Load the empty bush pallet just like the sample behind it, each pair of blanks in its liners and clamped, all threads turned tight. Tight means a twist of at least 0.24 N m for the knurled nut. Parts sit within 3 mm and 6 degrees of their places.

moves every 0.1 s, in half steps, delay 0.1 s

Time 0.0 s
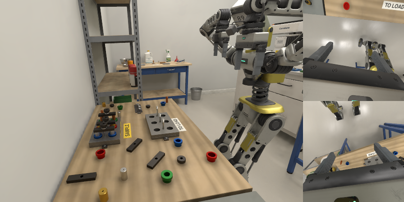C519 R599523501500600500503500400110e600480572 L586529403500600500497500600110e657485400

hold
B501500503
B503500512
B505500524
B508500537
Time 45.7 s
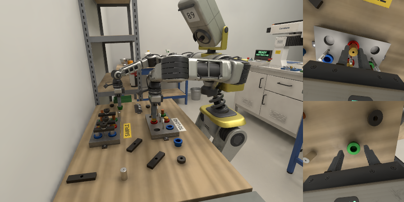C519 R438603523500600500483500599057e498531559 L498596453492600499483500599025e517522386

R500512500 L500510500
R500512500 L500508500
R500512500 L500508502
R500508500 L500508502
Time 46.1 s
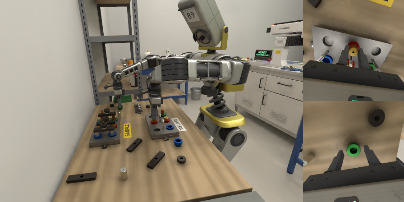C519 R437606523500600500483500599057e497532559 L498598453492600499483500599025e517523386

R500506500500500500460 L500508500
R500502500500500500460 L500508500
R500500500500500500460 L500510500
R500500500498502500490 L500508500
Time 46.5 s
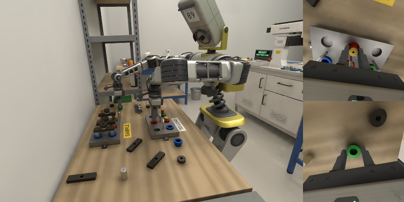C519 R437607523500600500483500599039e497533558 L498600453492600499483500599025e517524386

R500500500498502500490 L500504500500500500513
R500500500500500500490 L500502500
hold
hold
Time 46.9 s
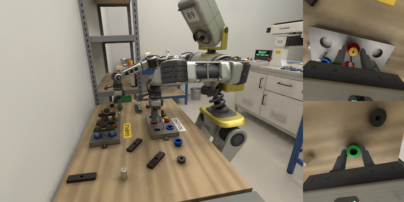C519 R437607523500600500484500599039e497533559 L498601453492600499483500599038e517525386

R502496500 L500496500
R505482497 L500478500
R512466489 L498460492
R539460465 L488458453
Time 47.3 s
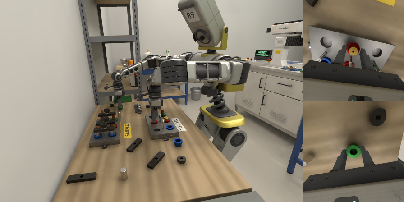C519 R438606523500600500483500599039e498532559 L498599453492600499483500599038e517524386

R567466440 L476468411500500498500
R582474426 L467482387e554490420
R589482420 L463494379501500498500e558498426
R592490421 L463502377501500496500e559502431
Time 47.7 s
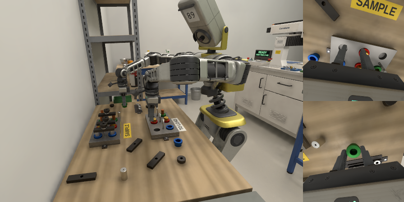C519 R450598512499600500483500599039e499527562 L493592437493600499483500599038e525521373

R593494419 L465504377499500496500
R593496419e486488469 L465506377499500496500
R591496419e484484463 L465506379499500496500
R591500419 L465508377499500496500
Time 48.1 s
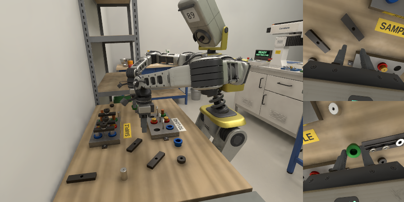C519 R470597495499600500483500599039e498524559 L486593411496600500483500599038e537522360

R590502422 L465508377499500496500
R577502431 L463508379499500496500
R564506443 L464508383500500498500e507506494
R546510460 L469512394500500498500
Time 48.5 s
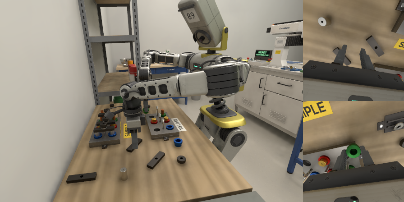C519 R488597479500600500483500599039e494523548 L478595384499600500483500599038e543526355

R529510474 L473512410
R514508488 L480514437
L486514462
R500500500 L494508483
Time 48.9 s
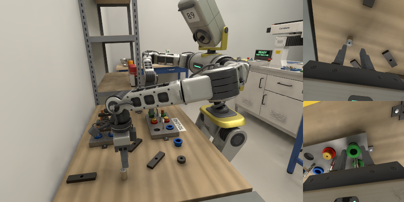C519 R495599473500600500483500599039e492524542 L473597365500600500483500599038e543528356

hold
hold
hold
L498502499
R500504500 L497504495
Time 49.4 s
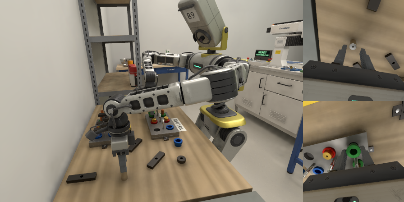C519 R495599473500600500483500599039e492524542 L472598363500600500483500599038e542529356

R498506500 L497506497
R500508500 L498508499
R500510500 L500510500
R500512500 L500510500
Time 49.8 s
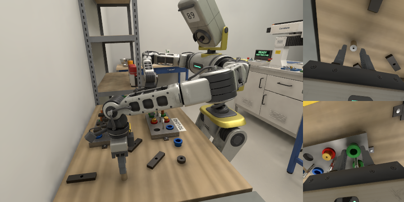C519 R495600473500600500483500599039e492524542 L471600362500600500483500599038e542529356

R500510500 L500510500
R500508500 L500510500
R500510500 L500510500
R500510500 L500510500
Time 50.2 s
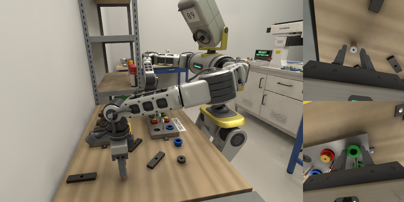C519 R495602473500600500483500599039e492526541 L471602362500600500483500599038e541530356

R500508500 L500510500
R500504500 L500508500
R500502500500500500513 L500508500
L500510500
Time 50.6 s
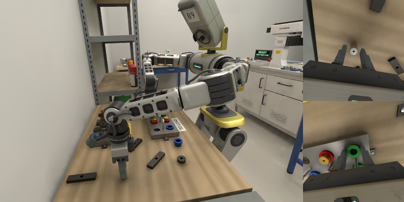C519 R495604473500600500483500599039e492527541 L471604362500600500483500599038e541531356

L500510500
hold
L500502500
L500500500500500500462
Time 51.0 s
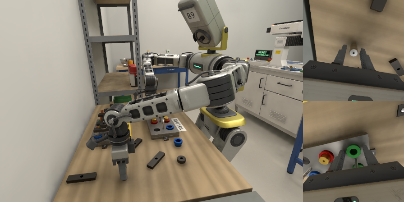C519 R495604473500600500483500599052e492527541 L471606362500600500483500599038e541532357

hold
L500500500
hold
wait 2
R500482500 L503482505
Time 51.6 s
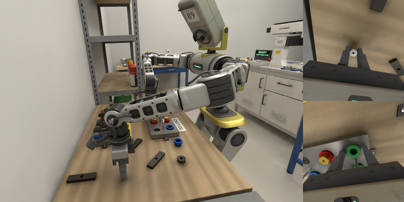C519 R495604473500600500483500599052e492527541 L471606362500600500483500599021e541532357

R494464501 L510464516
R463456509499500502500 L528452547e523468486
R428462518499500504500 L548454577
R403472524500500506500 L561460594
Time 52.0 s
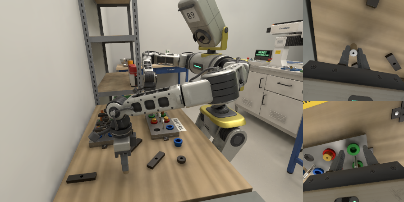C519 R492598473499600500483500599052e493524543 L474600367500600500483500599021e544528355

R391484527500500508483 L567468601
R386492529499500511500 L567474603
R386496529499500511500 L566478605e502482501
R386498529497500513500e499502496 L566480607e493478506
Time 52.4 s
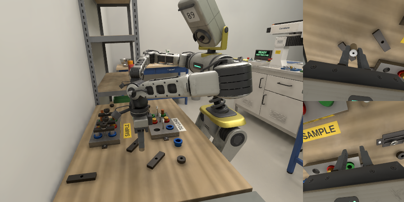C519 R470594479494600499483500599035e494523547 L488592387499600499483501599021e549524352

R385498527497500513500 L568480607
R385498527498500515500 L568480607
R387502526499500513500 L566482607
R388504528499500513500 L566488607
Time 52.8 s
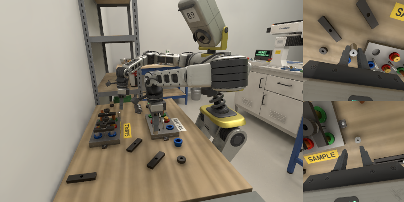C519 R445593485485599497483500599035e493525545 L502588410499600499483501599021e546521354

R389504526499500511500 L565496603
R403506523498500509500 L555516589e444492547
R420508516498500509500 L542534568
R445510510 L526540539
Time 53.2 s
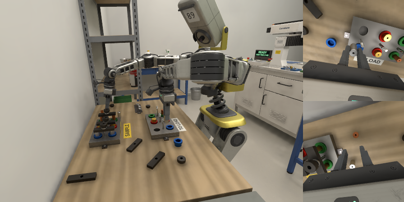C519 R422594491479598496484500599035e491530536 L515588431499600499483501599021e535518363

R467510506 L511534518
R484508502 L503520505502500500500
R494504500
hold
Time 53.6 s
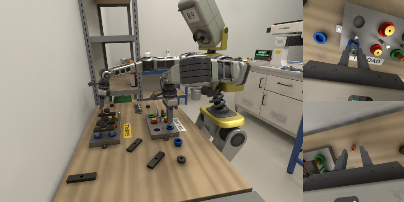C519 R414596493477597496484500599035e490533528 L518595436500600500483500599021e530521368

hold
hold
hold
R500502498 L500500500
R499504496 L500502500
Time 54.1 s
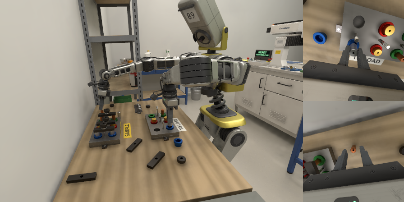C519 R414596493477597496484500599035e490534528 L518595436500600500483500599021e530521367

R499506494 L500506500
R499508496 L500508500
R500510500 L500510500
R500512500 L500510500
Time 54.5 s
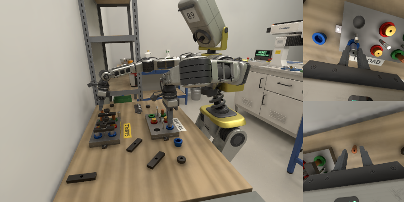C519 R414597492477597496484500599035e490534526 L518596436500600500483500599021e530522367

R500510500 L500510500
R500510500 L500508500
R500510500 L500508500
R500512500 L500510500
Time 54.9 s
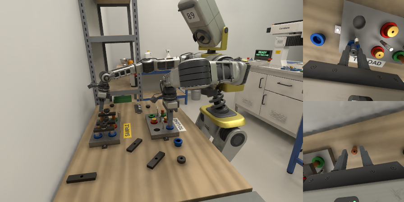C519 R413599492476597496484500599035e490536526 L518598436500600500483500599021e529523368

R500510500 L500510500
R500510500 L500510500
R500510500 L500508500
R500510500
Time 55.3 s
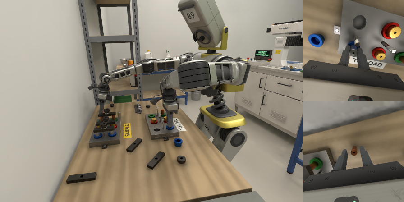C519 R414601492477597496484500599035e491537525 L518600436500600500483500599021e529525368

R500508500 L500502500500500500513
R500506500
hold
hold
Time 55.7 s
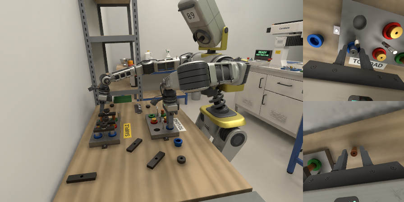C519 R414603492477597496484500599035e491538525 L519601436500600500483500599034e529525368

R500500500500500500465
hold
hold
hold
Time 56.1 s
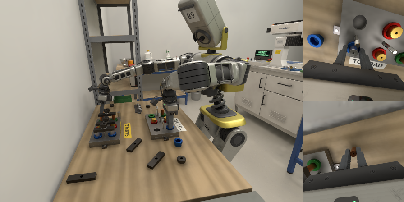C519 R413603492477597496483500599017e491538525 L519601436500600500483500599034e529525368

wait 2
R502482500 L500480500
R508464498 L498458499
R527450493 L485438491500494500500
R551448489 L473432482500490500500e522456488
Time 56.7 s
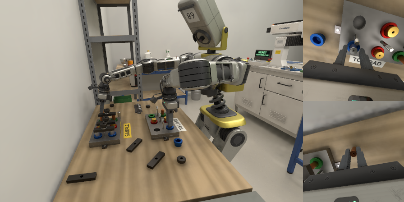C519 R414600491476597496483500599017e490536527 L518597436500600500483500599034e530523367

R574454483 L451446469500476500500e523466486
R594468478 L425478455500456500500
R605480474 L410508444500440500509
R611488472 L409526442500432500500
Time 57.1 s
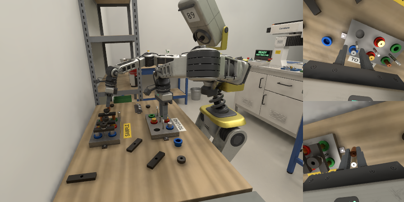C519 R429591488476597496483500599017e492526541 L508586430500600500465500594034e534517364

R615494473e512472532 L410536444500430500500
R617498473e509476520 L407546443498432500500
R616500471e507480511 L414552445498440500500
R616504471 L427554455498456500500
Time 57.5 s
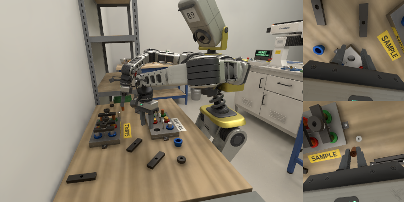C519 R453589483476597496483500599017e495520549 L488593417501600500424500565043e533522364

R614504471 L447550468500472502500
R612506472 L469544483
R607506473 L485530491
R591508477 L495516497
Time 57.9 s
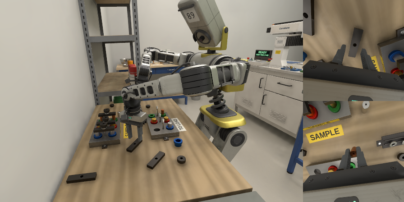C519 R477590477476597496484500599017e495518549 L476603410501600501411500546043e530528366

R570510482 L498504500498500500500
R547512488e495498479
R527512493
R512506497
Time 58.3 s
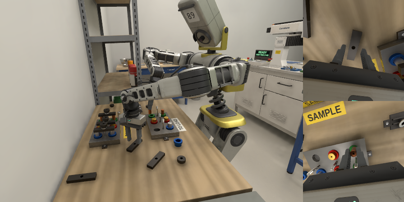C519 R493592473476597496484500599017e494518543 L476605410500600500411501546043e529529367

hold
hold
R500500500
R502502500 L502504500500498500500
R502506500 L502506500
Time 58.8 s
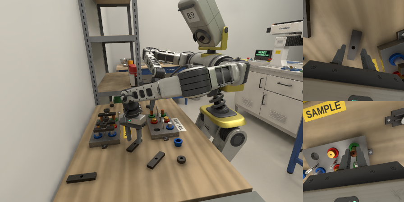C519 R494593473477597496484500599017e493518542 L476605410500600500411500546043e529529367

R502508500 L500510500
R500510500 L500510500
R500510500 L500510500
R500508500 L500510500
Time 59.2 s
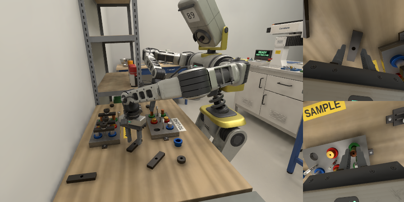C519 R495595472477597496484500599017e493519542 L476607410500600500411501545043e529530367

R500508500 L500510500
R500510500 L500510500e499496502
R500510500 L500510500
R500510500 L498506499
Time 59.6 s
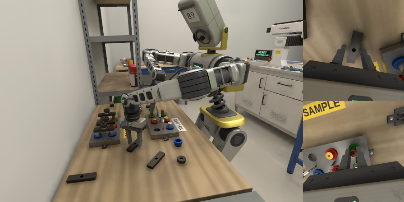C519 R494597472477597496483500599017e493520542 L476609410500600500411501545043e529530367

R500508500 L500504498
R500508500 L500504500500500500460
L500502500500500500460
R500502500500500500513 L500500500500500500460
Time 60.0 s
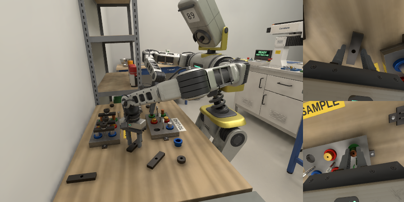C519 R494599472477597496484500599017e493522541 L476611410500600500411501545042e528530368

L500498500500500500490
L500498500500500500490
L500498500500500500490
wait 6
R500480500 L502478501
